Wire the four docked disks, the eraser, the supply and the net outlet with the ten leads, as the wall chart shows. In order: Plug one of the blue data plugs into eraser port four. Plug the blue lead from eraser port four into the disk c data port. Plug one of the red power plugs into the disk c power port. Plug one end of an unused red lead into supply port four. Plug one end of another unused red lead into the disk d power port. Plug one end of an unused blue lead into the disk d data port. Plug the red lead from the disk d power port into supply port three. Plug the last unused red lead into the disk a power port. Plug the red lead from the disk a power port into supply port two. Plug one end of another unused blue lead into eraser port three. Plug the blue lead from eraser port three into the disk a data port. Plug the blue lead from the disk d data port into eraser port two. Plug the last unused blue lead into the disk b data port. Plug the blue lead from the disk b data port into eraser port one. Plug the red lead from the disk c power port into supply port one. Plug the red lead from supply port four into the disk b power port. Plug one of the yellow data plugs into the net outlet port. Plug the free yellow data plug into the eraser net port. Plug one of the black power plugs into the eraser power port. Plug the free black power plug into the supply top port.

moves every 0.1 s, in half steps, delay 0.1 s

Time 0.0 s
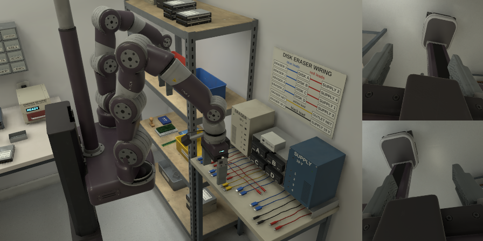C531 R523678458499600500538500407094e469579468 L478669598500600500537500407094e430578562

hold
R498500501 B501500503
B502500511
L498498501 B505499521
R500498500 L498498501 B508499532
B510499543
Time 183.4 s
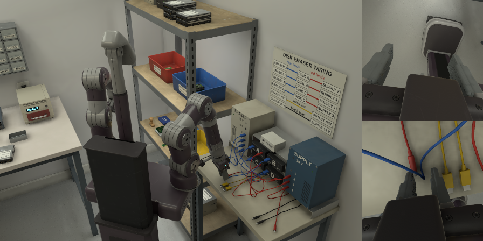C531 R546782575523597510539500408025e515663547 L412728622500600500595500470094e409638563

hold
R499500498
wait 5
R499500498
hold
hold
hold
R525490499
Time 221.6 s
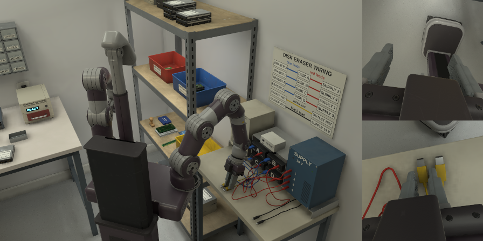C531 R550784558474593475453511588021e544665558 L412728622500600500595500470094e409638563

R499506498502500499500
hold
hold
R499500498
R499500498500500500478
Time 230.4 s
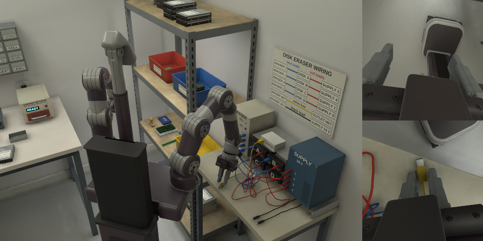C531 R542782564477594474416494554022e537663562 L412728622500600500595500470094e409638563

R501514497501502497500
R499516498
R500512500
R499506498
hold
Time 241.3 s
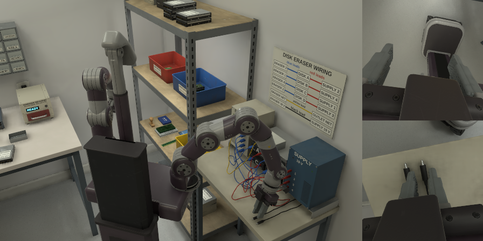C531 R575782511469594484453500588022e558668522 L412728622500600500595500470094e409638563

hold
hold
R500498500
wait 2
R498498501
hold
R497502502
R494510501502500499500
R494516501
R496516500
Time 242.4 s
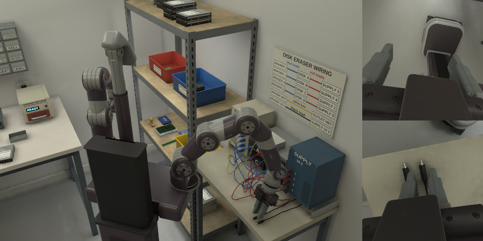C531 R575783511470594484453500588022e559668523 L412728622500600500595500470094e409638563

R498512501
hold
hold
hold
hold
R497498499500500500478
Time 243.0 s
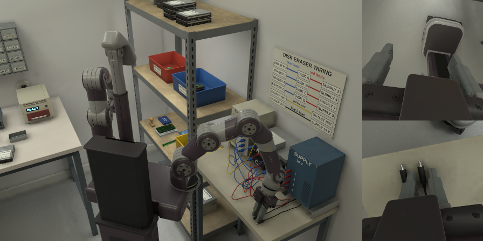C531 R575786511470594484453500588022e560670522 L412728622500600500595500470094e409638563

hold
hold
hold
R498496501
R498474501501500497500
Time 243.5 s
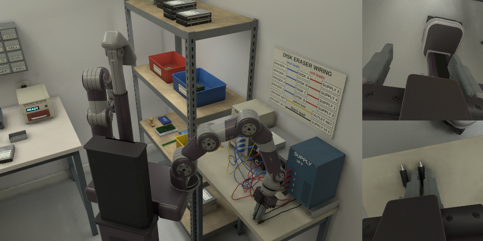C531 R575786511470594484453500588009e560670522 L412728622500600500595500470094e409638563

R498444501503498493500
R497416502514494476500
R492402507526490457500
R489400525529466455500
R486408550522438463500
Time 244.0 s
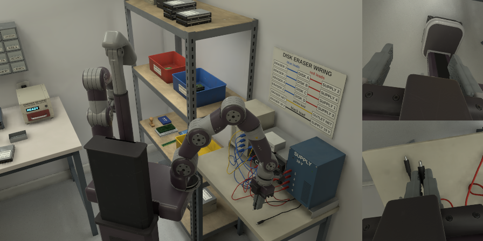C531 R574768512491600495448500585009e545655521 L412728622500600500595500470094e409638563

R485420572514418476500
R487428580504412484500
R487430584501408486500
R484432584499408487500
R485430585496406486500
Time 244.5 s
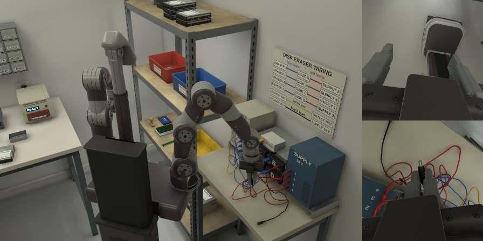C531 R571748531511599504404510528009e518642526 L412728622500600500595500470094e409638563

R485428588494408485500
R485426588493410483500
R485426585493412481500
R488428586491412480500
R491434591488412479500
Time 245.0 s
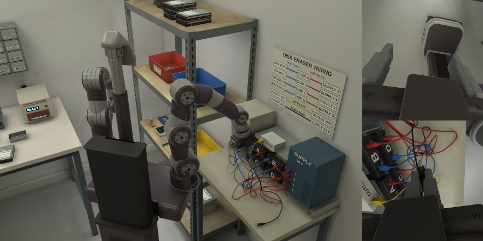C531 R567730553522597510417524450009e500639527 L412728622500600500595500470094e409638563

R497452597484412481500
R505468602482412481500
R512486607480412482500
R516498609478410483500
R518508608476410484500
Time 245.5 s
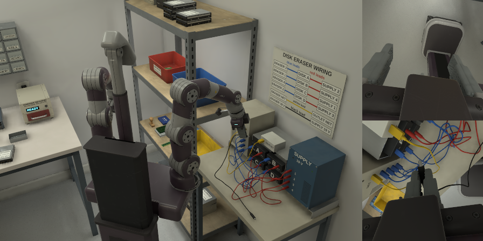C531 R567721578529595514481520404009e501638528 L412728622500600500595500470094e409638563

R517512604476414484500
R514512590480426486500
R510510568485442490500
R506506541491464493500
hold
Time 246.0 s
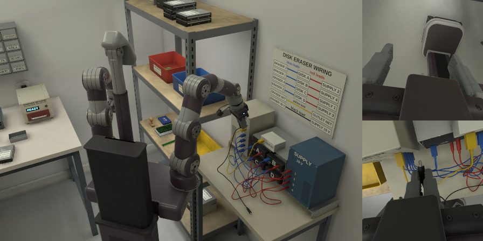C531 R571724600529594515544501410009e512641542 L412728623500600500595500470094e409638563

hold
hold
R499498498
hold
hold
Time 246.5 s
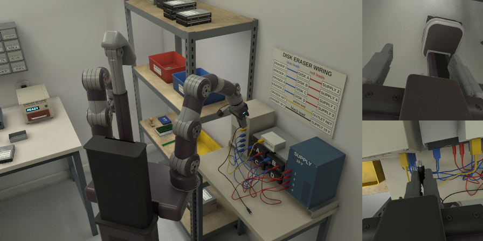C531 R571724601530594516547500412009e513641543 L412728622500600500595500470094e409638563

R498500501
R494506513
R489512525499500503500
R487514533498500504500
R488514535499500505500
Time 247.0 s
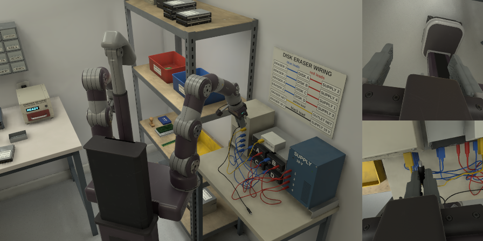C531 R570726605529595515547500412009e514642546 L412728622500600500595500470094e409638563

R494512529
R501508521499498503500
R505502513
R506500506
R509498504
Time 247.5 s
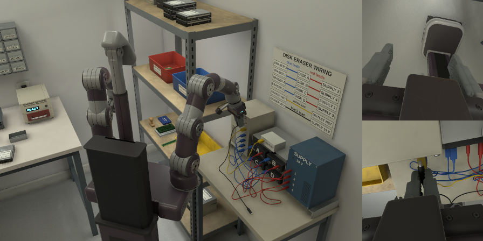C531 R569728611526595514547500412009e517645552 L412728623500600500595500470094e409638563

R512498505
R515498505502500499500
R517498509502500496500
R521498511503500493500
R524498514505500492500
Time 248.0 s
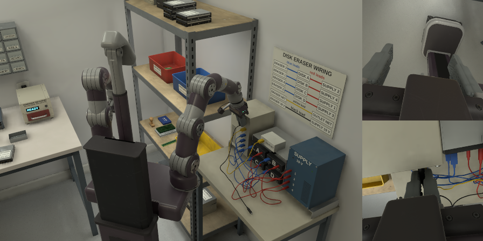C531 R572729612527595514547500412009e519646553 L412728622500600500595500470094e409638563

R521498511
hold
hold
hold
R507496503502500499500
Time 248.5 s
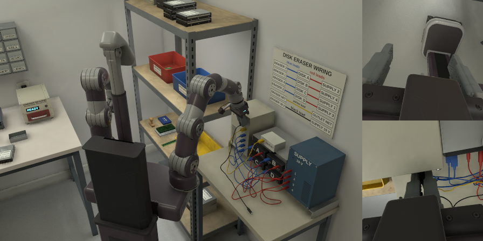C531 R573729613527595514547500412009e520646554 L411728622500600500595500470094e409638563

R496496498501500502500
R493496497
R493496497500500500500
hold
hold
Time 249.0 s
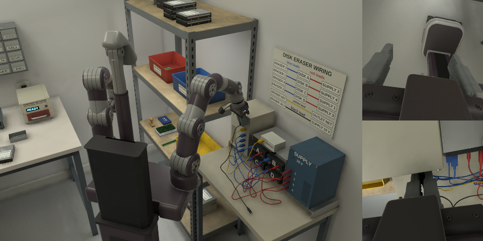C531 R573729613527595514547500412009e519646553 L412728623500600499595500470094e409638563

R496496498
hold
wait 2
R496496498500500500513
hold
hold
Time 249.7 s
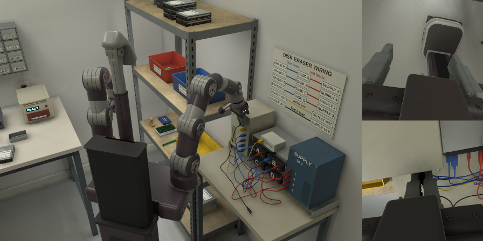C531 R573729613527595514547500412011e519646554 L412728622500600499595500470094e409638563

hold
R499498498
R489480486501504502500
R475458470501510502500
R463452441505526504500
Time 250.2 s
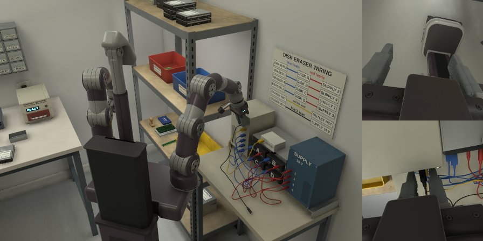C531 R572727612526595514546500411022e518645552 L412728623500600499595500470094e409638563

R457466412507542508500
R462490392505554509500
R470510390502556511500
R480532391499554510500
R485550393493552509500
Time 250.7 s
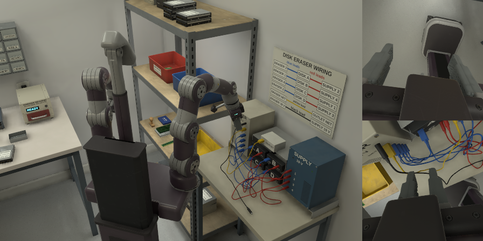C531 R563722590525596509512506401022e507639537 L412728622500600499595500470094e409638563

R493560397491548508500
R496566400488548507500
R499568401489548504500
R502570401489548502500
R506568404488546500500
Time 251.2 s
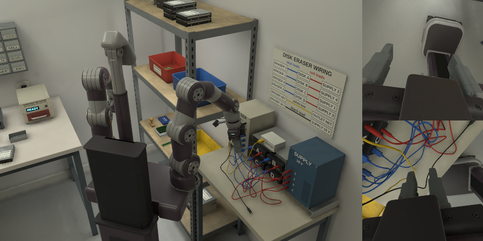C531 R561735567520598494472500404022e507640533 L412728622500600499595500470094e409638563

R508570404489548497500
R513570404491550496500
R515572407491548493500
R515574412492550491500
R516578416494552490500
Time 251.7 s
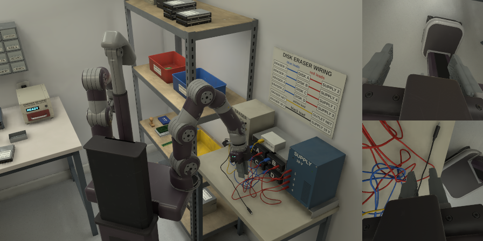C531 R564755540515596478432494427022e518644535 L412728622500600500595500470094e409638563

R515584424496552489500
R514586434495548487500
R510578454496536489500
R505564476498520492500
R499540491
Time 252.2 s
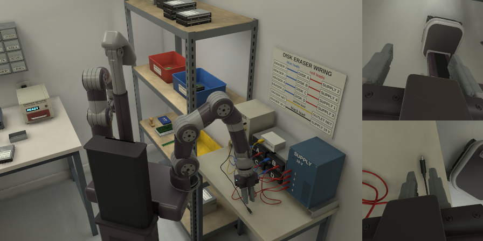C531 R568776523511594468408498462022e535658535 L412728622500600500595500470094e409638563

hold
R500502500
hold
hold
R500502500
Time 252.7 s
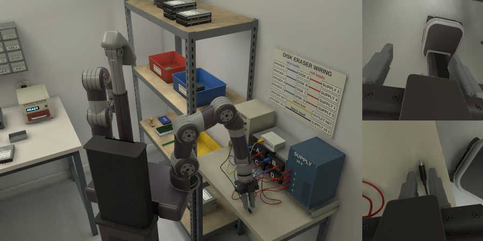C531 R568782522512594467406500465022e538663535 L412728622500600500595500470094e409638563

R500506500502500499500
R499510498
R499510498
R500510500
R500510500
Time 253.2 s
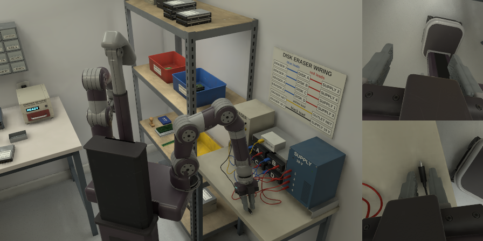C531 R568784521512594468406500465022e538664535 L412728622500600500595500470094e409638563

R499510498
R500508496
R501506495
R500498500
hold
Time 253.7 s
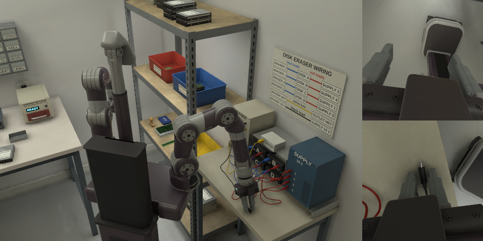C531 R569786521512594468406501465022e539666535 L412728623500600499595500470094e409638563

hold
hold
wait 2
R500500500500502500478
hold
hold
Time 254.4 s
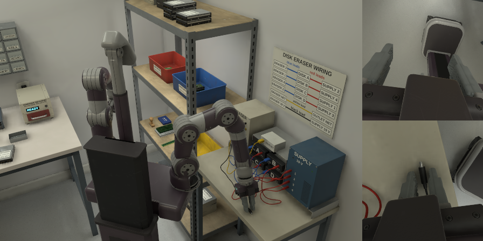C531 R569786521512594468406500465021e539666535 L412728622500600500595500470094e409638563

hold
R499488498500498500500
R499462498
R502432499504488502500
R508410498508466505500
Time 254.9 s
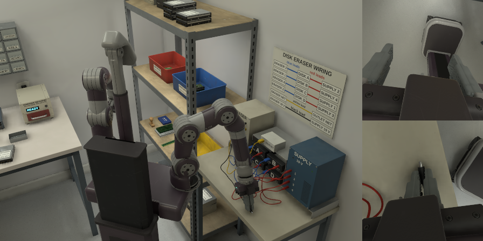C531 R569783521512594468406500465009e538663535 L412728622500600500595500470094e409638563

R516402495511446507500
R530406492510438508500
R542414489505436509500
R551412488502432508500
R554408489500430504500
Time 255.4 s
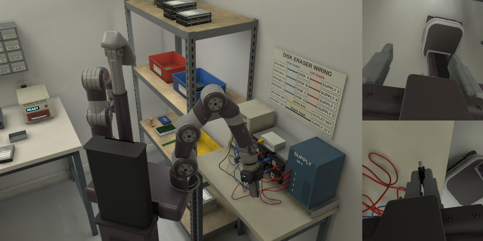C531 R575759520518597483431500428009e527645528 L412728622500600500595500470094e409638563

R559410493501428502500
R566416501500428500500
R575426513501426497500
R584434524503424493500
R587438530505422488500
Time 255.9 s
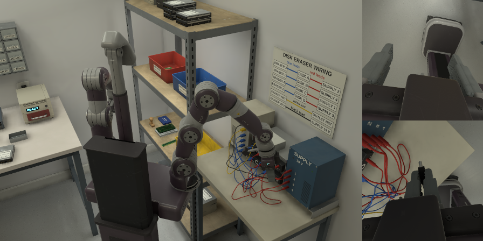C531 R591738520523597497487500401009e522641525 L412728622500600500595500470094e409638563

R583442530504426486500
R565452524502440485500
R548464518502456487500
R526480508502476492500
R507492503501492497500
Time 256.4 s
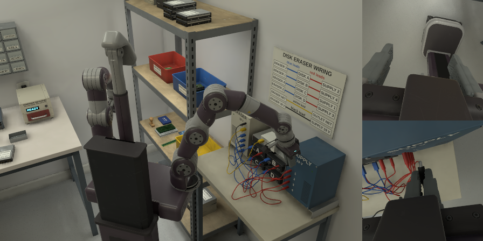C531 R610725527529594515544500410009e529644524 L412728622500600500595500470094e409638563

hold
hold
hold
hold
hold
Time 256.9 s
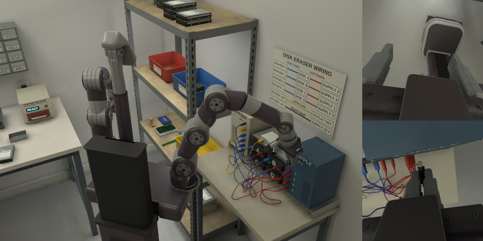C531 R611724527530594516547500412009e530644524 L412728622500600500595500470094e409638563

R497498499
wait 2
R497500502
R492504514
R489510528
R484514535501500497500
R485514537
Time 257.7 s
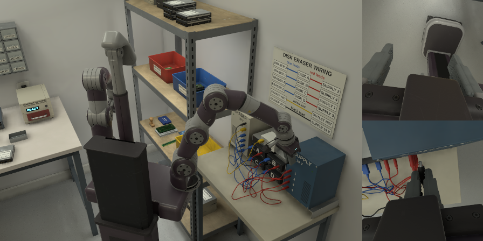C531 R610726531530594516547500412009e529644524 L412728622500600500595500470094e409638563

R491510531
R498506524
R504504514
R507500508
R509498507
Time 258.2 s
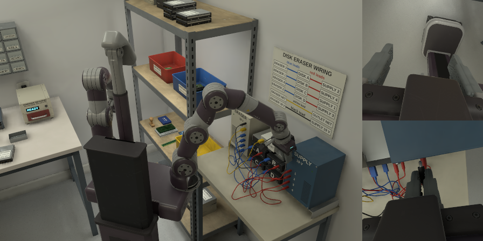C531 R609728537531594516547500412009e529644527 L412728622500600500595500470094e409638563

R510496506
R514498508501500497500
R521498511502500496500
R525500515503500493500
R531500517
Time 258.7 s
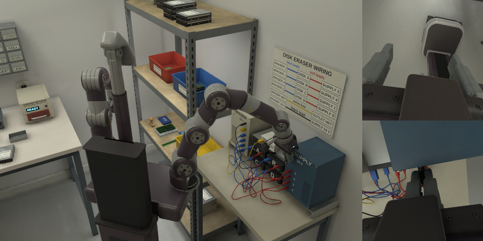C531 R611728538530594516546500411009e531645527 L412728622500600500595500470094e409638563

R528500516504500491500
hold
hold
hold
R508500505501498497500
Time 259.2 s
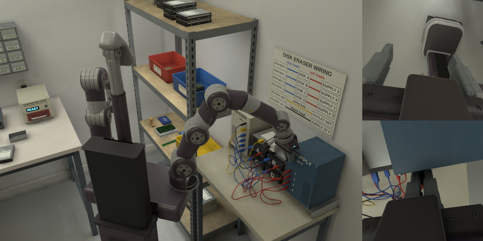C531 R612728539532593517546500411009e532645528 L411728622500600500595500470094e409638563

R495498499500498500500
R492498498
R492498498501500502500
R493498500
hold
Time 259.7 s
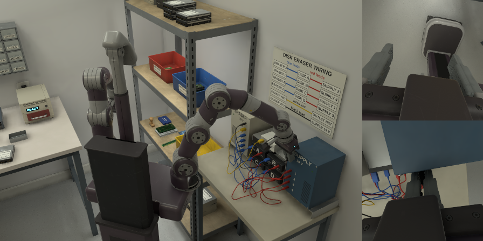C531 R612728539531593517547500412009e531644527 L412728622500600500595500470094e409638563

R497496499500500500500
hold
hold
hold
R497498499
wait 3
R497498499500500500526
hold
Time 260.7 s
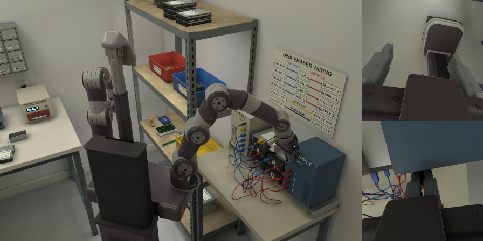C531 R612728539531593517547500412009e531645527 L412728622500600500595500470094e409638563

hold
hold
hold
R488484495
R474462488498500501500
R452448477
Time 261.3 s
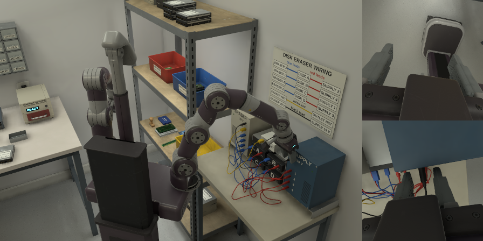C531 R611726538531593517547500412035e530644527 L412728622500600500595500470094e409638563

R431446466
R420450459
R419454457499500503500
R429464463
R443472471
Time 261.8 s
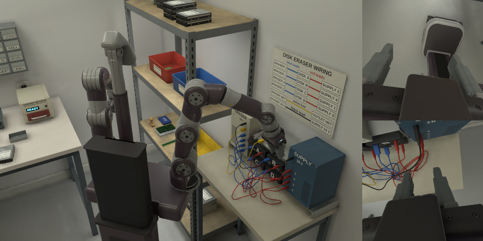C531 R595715530531594516547500411035e512639525 L412728622500600500595500470094e409638563

R464482482
R483492491
hold
hold
hold
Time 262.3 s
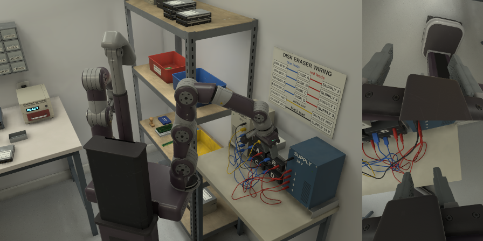C531 R587711526530594516547500411035e504638526 L412728622500600500595500470094e409638563

hold
hold
hold
hold
hold
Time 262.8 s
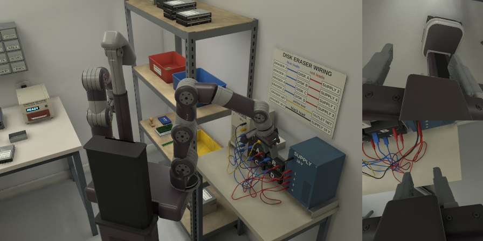C531 R587711526530594516547500412035e504638526 L412728622500600500595500470094e409638563

hold
hold
hold
hold
hold
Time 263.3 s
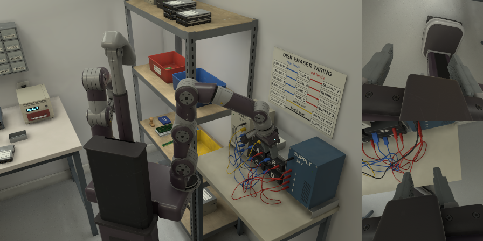C531 R587711526530594516547500411035e504638525 L412728622500600500595500470094e409638563

done
